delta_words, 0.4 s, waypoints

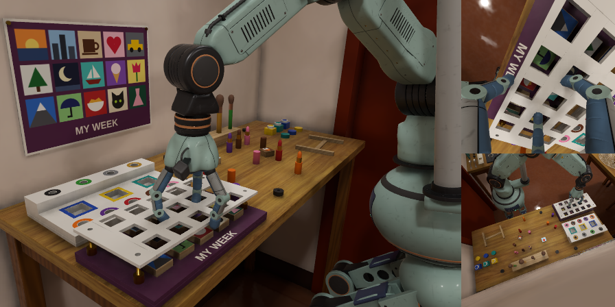R -59 306 554, -1 100 0, -83 -1 56, 81, tips 0 -50 147, 41 24 147, -41 24 147. Base. Camera 370, 1 33 94, 100 -4 0

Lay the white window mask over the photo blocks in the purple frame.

R down 8 tipaway 0 close 15t500510499i480492496m520493496 B500499500
